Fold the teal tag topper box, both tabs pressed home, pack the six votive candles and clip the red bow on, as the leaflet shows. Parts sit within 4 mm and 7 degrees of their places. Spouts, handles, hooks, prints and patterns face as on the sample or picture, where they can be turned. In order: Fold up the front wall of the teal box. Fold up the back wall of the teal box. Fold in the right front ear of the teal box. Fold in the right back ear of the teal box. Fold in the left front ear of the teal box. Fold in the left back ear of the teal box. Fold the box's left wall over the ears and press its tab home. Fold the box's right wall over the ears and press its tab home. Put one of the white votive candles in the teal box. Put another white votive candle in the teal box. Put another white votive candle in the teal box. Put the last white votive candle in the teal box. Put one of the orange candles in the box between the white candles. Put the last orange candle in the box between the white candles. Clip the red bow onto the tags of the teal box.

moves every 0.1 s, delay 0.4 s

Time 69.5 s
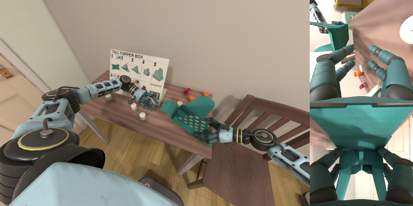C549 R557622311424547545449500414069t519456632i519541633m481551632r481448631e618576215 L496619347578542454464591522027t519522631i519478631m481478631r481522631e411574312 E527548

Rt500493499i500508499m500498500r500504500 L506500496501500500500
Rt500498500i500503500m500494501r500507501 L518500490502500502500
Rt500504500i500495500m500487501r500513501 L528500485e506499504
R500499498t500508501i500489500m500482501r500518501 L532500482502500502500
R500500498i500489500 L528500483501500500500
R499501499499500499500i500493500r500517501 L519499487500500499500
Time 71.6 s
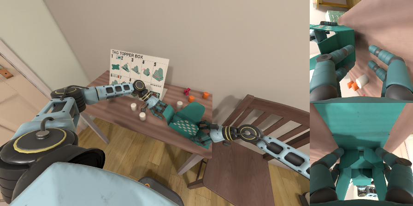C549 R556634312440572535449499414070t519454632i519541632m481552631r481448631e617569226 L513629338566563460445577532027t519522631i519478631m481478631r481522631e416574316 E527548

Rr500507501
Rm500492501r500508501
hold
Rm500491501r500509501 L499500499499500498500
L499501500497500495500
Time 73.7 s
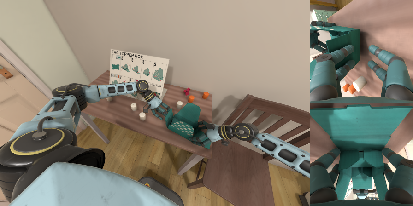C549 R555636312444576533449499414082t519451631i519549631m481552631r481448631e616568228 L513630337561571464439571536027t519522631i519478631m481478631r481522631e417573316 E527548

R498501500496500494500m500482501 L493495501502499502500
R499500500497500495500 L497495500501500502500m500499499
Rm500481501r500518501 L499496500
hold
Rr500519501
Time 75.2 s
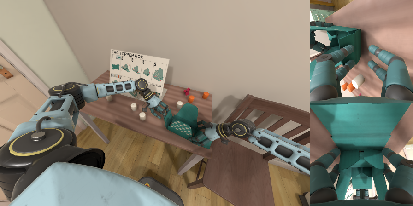C549 R555636312450581529449499414082t519451631i519549631m481551631r481449631e615566231 L511628338558574466436567538027t519522631i519478631m481478632r481522631e416571316 E527548

Rm500476500 L518496489509500516500i500499501e527489514
Rr500523500 L516499490510500516500m500499501
L513503492509500515500
Rm500475499 L511505493509500513500
Rt500496500i500505500m500479501r500519501 L509507494508500512500
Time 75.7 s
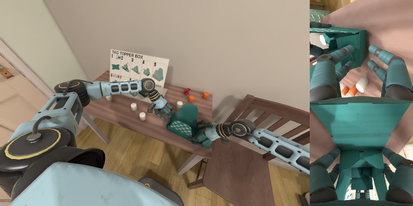C549 R555636312450581529449499414082t519451631i519549631m481551631r481449631e615566231 L517627334548583472429556542027t519522631i519479631m481479630r481522631e421570319 E527548

Rt500493499i500508500m500483502r500515502 L508509494507500511500i500499500
Rt500493500m500484503r500514503 L508510495507500511500
Rt500496500m500485503r500513503 L507513495507500511500
Rm500486502r500512502 L506516496507500511500
Rm500487502r500511502 L504519497506500510500
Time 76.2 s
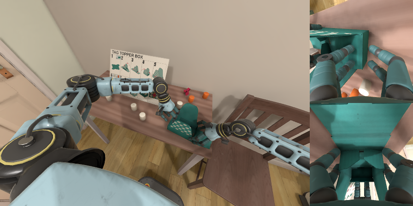C549 R555636312450581529449499414083t519450631i519549631m481551631r481449631e615566231 L522628332531593482420536548027t519522631i519478631m481478631r481522631e431567324 E527548

Rm500488502r500511502 L502519498505500508500t500496500m500501500r500497500
Rm500489502r500510502 L500515499t500495500r500495500
Rm500489501r500509501 L498509500501500502500t500495500
Rm500490501r500508501 L497504501500500499500t499500500i500501500r500495500
Rm500491501r500507501 L497501501499500498500t500498499i500504499m500504499r500498499
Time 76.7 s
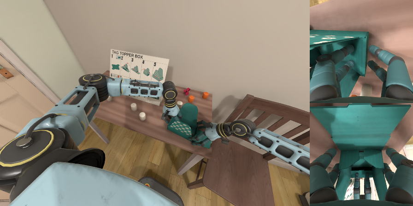C548 R555636312449581529449499414097t519443631i519556631m481552632r481448632e615566232 L524634330515598491415518550028t519522631i519477631m481478631r481522631e442567326 E527548

Rm500492501r500506501 L496500501499500498500t500494498i500510497m500511497r500492497
Rm500493500r500505500 L496500501499500498500t500490497i500516495m500517495r500487495
Rm500494500r500504500 L496499501499500498500t500491496i500516494m500516494r500486494
Rm500495500 L497499501499500498500t500491497i500512496m500512496r500487495
Rr500503500 L497499501498500497500t500493498i500507498r500489496
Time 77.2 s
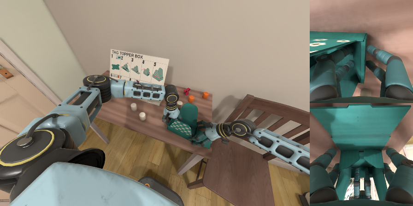C549 R555636312449581529449499414097t519443631i519556631m481552633r481448633e615566232 L524637330513599492415515551024t518518631i519478631m481478631r481517631e442568325 E527548

Rt500497500i500503500m500499501r500499500 L497499501498500497500i500505499
Rt500494500i500507500m500505501r500494501 L496498501498500496500
Rm500507501r500492500 L497498501498500496500
Rm500508500r500492500 Li500507497
Rm500506499r500495499 L499499500499500498500
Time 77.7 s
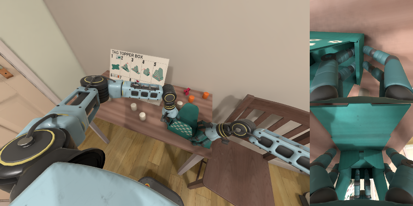C549 R555636312449581529449499414097t519443631i519556631m481552632r481447632e615566231 L523637331516598491416518550003t518509628i519490628m481490628r481509628e439568325 E527548

Rm500504499r500497499
hold
hold
hold
L500502498502500503500
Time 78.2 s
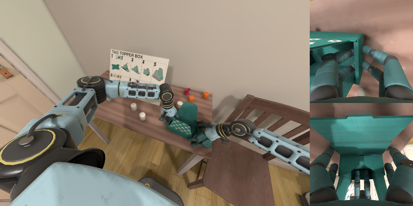C549 R555636312450581529449499414110t519437631i519563631m481561632r481439632e615566231 L522637331520597488416523550003t518508629i519489628m481490629r481508628e437569324 E527548

L501504498504500506500
L502505498505500509500
L502506499506500510500e521496503
L502506499507500511500i500506498e523495503
L501507499507500511500
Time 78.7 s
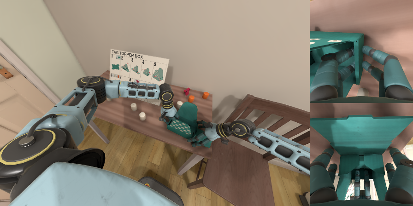C549 R555636312450581529449499414110t519437631i519563631m481562632r481437631e615566231 L522637331518598489416521550003t518508629i519489628m481490629r481508628e438569324 E527548

hold
L501505499r500493497
L500503499501500502500
L500500499t500497499i500505498m500505498r500495498
Lt500499499i500502499m500502499r500498499
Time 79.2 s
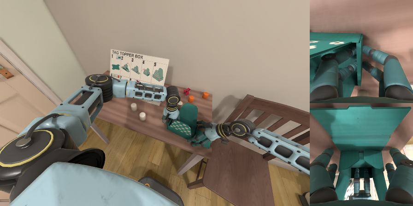C548 R555636312450581529449499414110t519437631i519563631m481562632r481437631e615566232 L522639332506600497414506551002t518508628i519490628m481490628r481508628e444567326 E527548

Lt500501500i500499500m500499500r500501500
L500500499t500503500i500497500m500497500r500503500
Lt500504500i500496500m500496500r500504500
hold
Lt500504501i500498501r500503501
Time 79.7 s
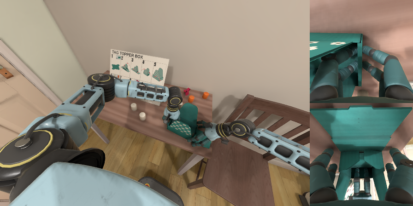C549 R555636312450581529449499414110t519437631i519563631m481562632r481437631e615566232 L522639332503600498414503551003t518508628i519489628m481489629r481508628e446567326 E527548

Lt500505502i500497502m500497502r500505502
R499500499501500501500t500506500i500493500m500496499r500506500 L499498499t500506502i500496502m500496502r500506502
R498499500504500505500t500512500i500488500m500489499r500512500 L499493499498500497500m500496502r500506502
R497498501506500509500i500489500 L499487500497500494500t500503501i500497501m500497501
R498497500506500509500t500500501i500498501m500498501r500502501 L499482500495500492500t500502501r500503501
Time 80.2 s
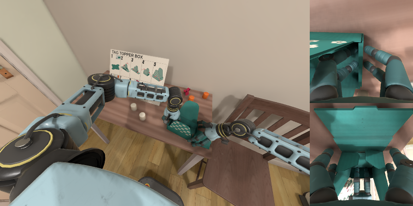C549 R555636312450581529449499414110t519437631i519563631m481562632r481437631e615566231 L522639331503600498414503551012t518514629i519485629m481485629r481513628e446567326 E527548

Rt500500502i500495503m500495503r500505503 L498480500495500491500
Rt500504502i500489503m500488504r500512503 L497474500495500492500
R499499500t500513500i500481501m500481501r500519501 L495471502496500493500
Rm500483500 L490478506496500494500
Ri500490499 L485489508497500495500i500499500m500499500
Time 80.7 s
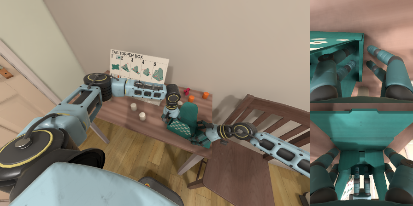C549 R554636312443575533449499414092t519446632i519554632m481555631r481445632e616568229 L522635331509599495415510551022t518519631i519481631m481481631r481519631e443566326 E527548

L487500507498500496500
Rt500491498i500512497m500501498r500502498 L491507504
Rt500489498i500514497 L496510501
Rt500492499i500514497 L499511500
Rt500498500i500505499m500499499r500503499 L500510499
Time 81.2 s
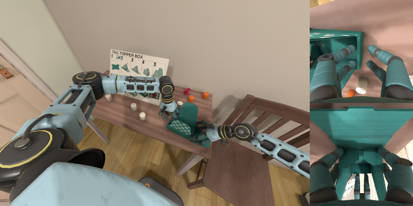C549 R554635313442574534449500414068t519457632i519541633m481550633r481447632e616569228 L519627333518598490416521550023t518520631i519480631m481480631r481520631e436564325 E527548

Ri500499500 L499512499
Rm500498500r500504501
Rt500501500 Li500499501m500499502
Rr500505501
Rm500498501 Li500499502
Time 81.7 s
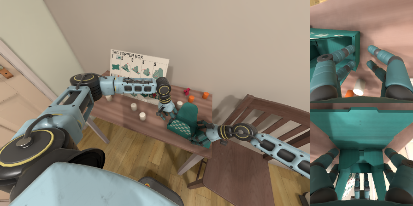C548 R554636313442574534449500414089t519448631i519553630m481553630r481447630e616569229 L518630334520597489416523550023t518520631i519480630m481480630r481520631e433566325 E527548

Rm500497501r500506501
Lm500499503
L499511499
Rr500506501 Li500500502
Rm500497501r500507502 L498509500t500503500i500496502m500496503r500504500
Rm500496501 L492499505500501504500m500495503
L486488510501501505500i500495502m500494503e497489501
Rr500507501 L489480509502501505500i500496501r500501500
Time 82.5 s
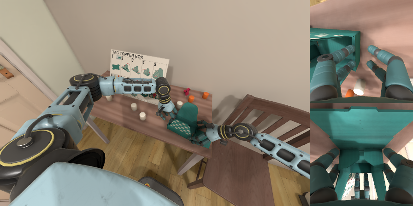C548 R554636313442574534449500414086t519449631i519551631m481552631r481447630e616569229 L519630335521597489417524550023t518520631i519480631m481480630r481520631e433566325 E527548

Rm500495501r500507501 L498476503503501505500i500499500m500499500
L513485491503502504500i500501499m500502499
Rm500494501 L525500483503502504500i500502498m500502498
L523514485503501505500m500502498
Rm500493501 L516524490503501505500i500501499
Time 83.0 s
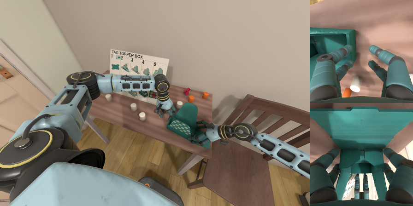C549 R554636313442574534449499414086t519449631i519551631m481553631r481449631e616569228 L515626336518598490416520551032t518523631i519475633m481474633r481523631e431564324 E527548

Rr500507500 L508528494503500505500
Rm500492501 L503528496503500505500
L501521497
Rm500491501
L500505499
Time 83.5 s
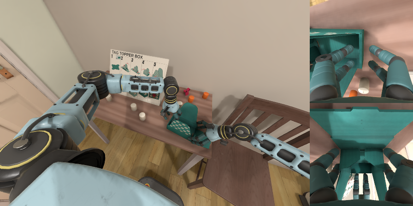C549 R554636313442574534449500414086t519449631i519551631m481553631r481449631e616569228 L522630332510599494416512553030t518523631i519477631m481477631r481523631e441565326 E527548

Rm500491501 Lt500495500i500505500m500505500r500496500
Rm500491501
Rm500490501 Lt500495500m500505500r500496500
Lt500495500i500505500m500505500r500496500
Lt500495500i500505500m500505500r500496500
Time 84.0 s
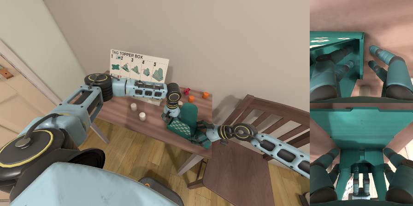C549 R554636313442574534449500414086t519449631i519551631m481553631r481449631e616569228 L523635332507600495416509553030t518523631i519477631m481477631r481523631e444567326 E527548

Rm500490501 Lt500495500i500505500m500505500r500496500
Lt500494500i500505500m500505500r500496500
Rr500508501 Lt500495500i500505500m500505500r500496500
Lt500499500i500505500m500505500r500496500
Rm500490501 Li500505500m500505500r500496500
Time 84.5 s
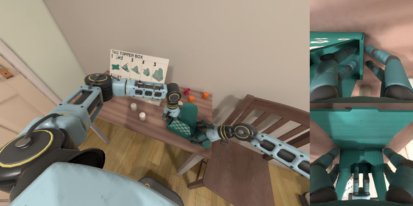C549 R554636313442574534449500414086t519449631i519551631m481552631r481448631e616569228 L523635332507600495416509553014t518514631i519484631m481485631r481517631e444567326 E527548

Rr500509501 Li500505500m500505500r500496500
Li500500499m500499500r500496500
Rm500490501 Lt500491496i500510495m500510495r500490496
Lt500483492i500521488m500521488r500479489
Rt500494500i500506500m500495501r500504502 Lt500478488i500530481m500530480r500471481
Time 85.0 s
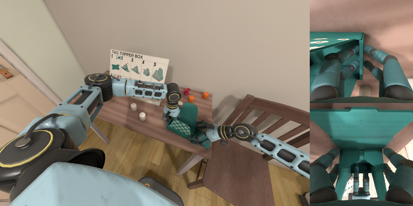C549 R554636313442574534449500414086t519449631i519551631m481552631r481448631e616569228 L523635332507600495416509553005t518512632i519490631m481491631r481512631e444567326 E527548

Rt500482499i500517499m500508502r500489502 Lt500480489m500529481r500472482
Rt500482498i500518498m500514500r500485500 Li500528482r500473483
Rm500517498r500483497
Rt500496498m500513496r500490496 Lt500481490
Ri500503499
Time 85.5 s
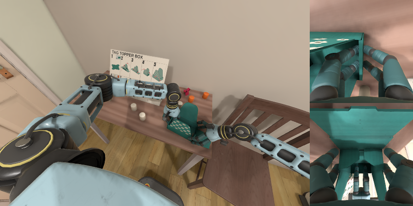C549 R554636313442574534449500414092t519445631i519554631m481552631r481447631e616569228 L523636332507600495416508553000t518509630i519492630m481493630r481509630e444567326 E527548

hold
hold
hold
hold
R501499498500500499500
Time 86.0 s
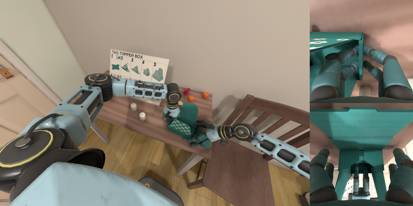C549 R554636313442574534449500414112t519430629i519570629m481570629r481430629e616569228 L523636332507600495416508553000t518509630i519492630m481493630r481509630e444567326 E527548

R510497492497502497500
R519494485494505495500
R526487481491507493500
R528481479490508492500
R527475480489508492500
R524472481489509492500t500504503i500494503m500494503r500505503
R521473485489513494500t500510503i500488503m500488503r500511503
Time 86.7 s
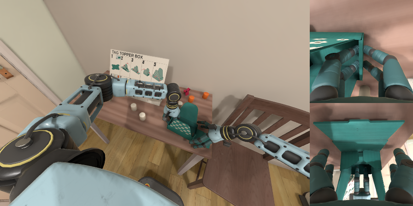C549 R558635310446577533446498416112t519430628i519570629m481571629r481430629e617567226 L523636332507600495416509553000t518509630i519492630m481493630r481509630e444567325 E527548

R518475487488517495500t500511502i500488502m500488502r500511502
R516478489488520497500t500512501i500487501m500487501r500512501
R514480490488521498500t500511500i500489500m500488500r500511500
R513481491489521498500t500511500i500489500m500489500r500511500
R513482492489522498500t500511500i500490500m500489500r500511500
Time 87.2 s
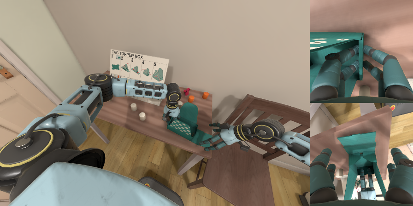C549 R568626303458586528435492424111t519436631i519563631m481564631r481436631e620559220 L523636332507600495416508553000t518509630i519492630m481493630r481509630e444567326 E527548

R512482492489522498500t500511500i500490500m500489500r500511500e500486498
R512482491488522498500t500511500i500489500m500489500r500511500
R513482491488522498500t500511500i500490500m500489500r500511500
R513482491488522498500t500511500i500489500m500489500r500511500 L499499500500500499500
R513482492489522498500t500512500i500489500m500488500r500511500 L497499500496500494500
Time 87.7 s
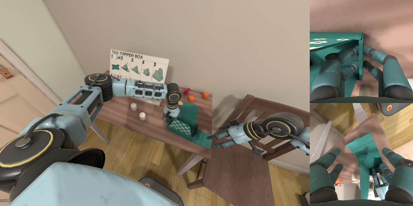C549 R574618299468592524416485448077t519454631i519547632m481547631r481452632e621554217 L523636332507600495416508553000t518509630i519492630m481493630r481509630e444567326 E527548

R513483492489522498500t500512500i500488500m500488500r500512500 L495499501493500488500
R512483492489522498500t500506499i500488499m500493499r500511499 L494499502490499483500e469505495
R511483493489521499500t500505499i500494499m500494499r500506499 L493499503488499480500e466506493
R505487496492519504500m500497499 L493500503488499479500
R499493500496516510500t500505499i500494498m500493498r500506498 L493500503488499479500
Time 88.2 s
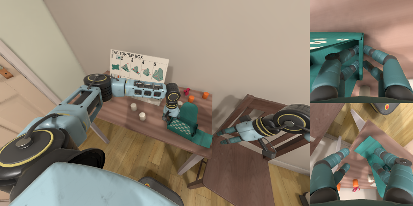C549 R580611296477596518404481479045t519471632i519532632m481531632r481468632e621549216 L523635332510599493416512553000t518509630i519492630m481493630r481509630e443567326 E527548

R493497504499514515500t500501500i500498500m500498500r500502500 L493501503488499480500
R491499506501513517500t500503499i500494499m500495499r500506499 L493501502487499480500
R489499506502513518500t500499501i500502501m500502501r500498501 L493502502487499479500
R489498507503513519500i500501501m500501501r500499501 L493503503488499479500
R488498507503514519500t500498501 L494503503488499479500t500482491r500472483
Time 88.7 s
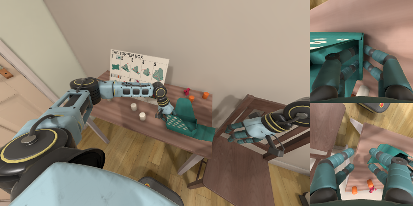C549 R583606295476596513403475507027t519479630i519522630m481522630r481478630e621547215 L521635333535591478423541548000t518509630i519492630m481493630r481509630e431570323 E527548

R488497508503514519500 L495503502489499480500
R488496508503514519500 L496502501492499486500
R489496508503513519500 L497501501495499492500
R488495508503513518500
R489496508503512517500
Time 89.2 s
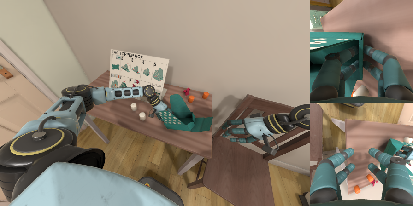C549 R578606298456587522415452523027t519478631i519522631m481522631r481478631e621550212 L519636333559573465438569538000t518509630i519492630m481493630r481509630e422575318 E527548

R492496506502509513500
hold
hold
hold
hold
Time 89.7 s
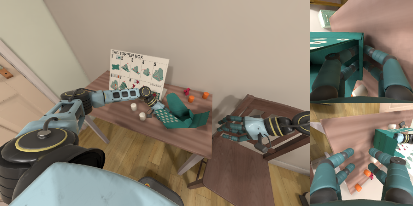C549 R573604302441574533435433534028t519478631i519522631m481522631r481478631e622554209 L519636334566565461444576533000t518509630i519493630m481493630r481509630e420579316 E527548

R495500503
R491502507
R485508510499500500500
R481514511
R479519512e497502523
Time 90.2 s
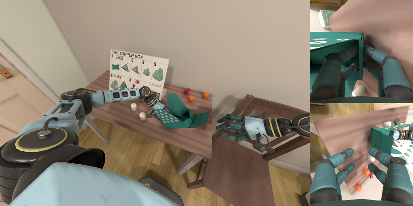C549 R572604302439571536439429536028t519478631i519522631m481522631r481478631e622555208 L519636334566565461444576533000t518509630i519493630m481493630r481509630e420579316 E527548

R479521511 L500499499501500501500
R485521507500500499500 L502498497504500506500
R492520503500500498500 L503497496508500513500
R498519499499500497500 L505496495511501518500r500472481e512482512
R500518497499500497500 L506496495512500520500
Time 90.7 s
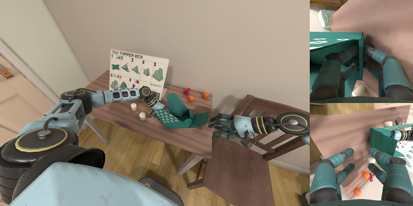C549 R566608307439571535439430537028t519478631i519522631m481522631r481478631e621555214 L519636334566565461444576533000t518509630i519493630m481493630r481509630e420579316 E527548

R501518497498500497500 L506496496513500521500
R501518497498500497500 L506496496513500521500
R501518498498500496500 L507496495513500521500
R501518498499500496500 L507497495514500522500
R501518497499500496500 L507498495514500522500
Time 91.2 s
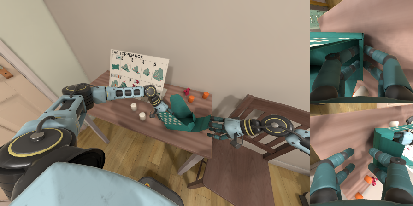C549 R564616308441573534437432537028t519478631i519522631m481522631r481478631e620557219 L520636333552580469432560541000t518509630i519493630m481493630r481509630e423574319 E527548

R501518497499500496500 L507499495514500522500m500527483
R501518497498501497500 L507499495513500522500
R501517498498501497500 L507500495513501521500t500485493i500520489m500520489r500477487
R500512498i500501500 L504500496509500515500t500495498i500507497m500507497r500492496
R500507498499500498500 L502499498506500509500t500501500i500499500m500499500r500501500
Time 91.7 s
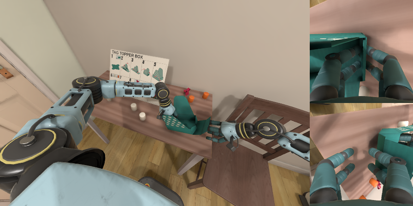C549 R564624307444576532434435538027t519478631i519522631m481522631r481478631e620558220 L522635332526595484418530549000t518510631i519494629m481494629r481510630e433569323 E527548

Lt500503500i500497500m500497500r500503500e510496501
Lt500504499i500495500m500495500r500504499
R499499500 L500500499t500511499i500486501m500486501r500511500
Lt500511499i500484501m500484501r500512500
Lt500506500i500484501m500489501r500508500
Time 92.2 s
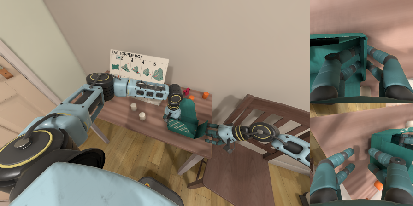C549 R565629306447579531432438540027t519478631i519521631m481522631r481478631e619559222 L523636331505600497415505552003t518512632i519493629m481493629r481513631e445566326 E527548

Ri500501500 L499500499i500489500r500501500
Li500497500
Li500503500
Ri500501500 Lt500499500
Li500504500
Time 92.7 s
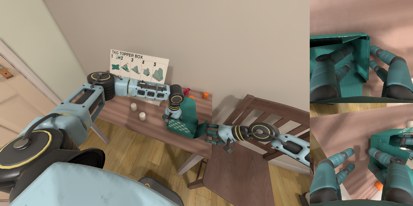C549 R565629307447579531432439540028t519478631i519522631m481522631r481478631e619559222 L524636331504600498415504552031t518523631i519476631m481478630r481525631e447565326 E527548

Lm500500501
L500500499499500499500
L502503498498500496500
L504507497496499494500i500501501
L503512497497499494500r500499500
